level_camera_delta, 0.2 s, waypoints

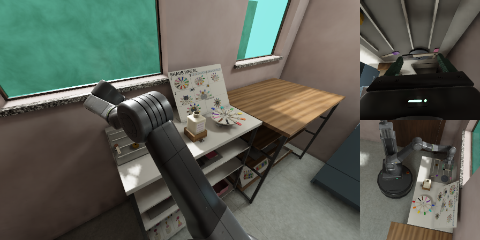R -207 418 640, 47 82 33, -58 0 82, 91. Base. Head 42 34. Camera 496, 0 55 83, 100 0 0

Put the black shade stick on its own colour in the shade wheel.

R594415501500508500490 B500500500 E498500
